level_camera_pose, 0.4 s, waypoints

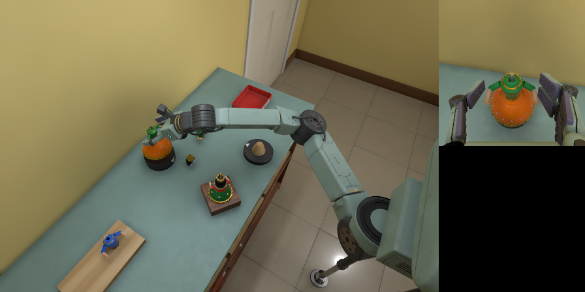R -229 700 591, -75 60 29, 36 1 93, 92. Base. Camera 865, 0 80 60, 100 0 0
R443675398425560529536501593092 B500500500

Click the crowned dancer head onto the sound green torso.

R458670393425559530537500593058
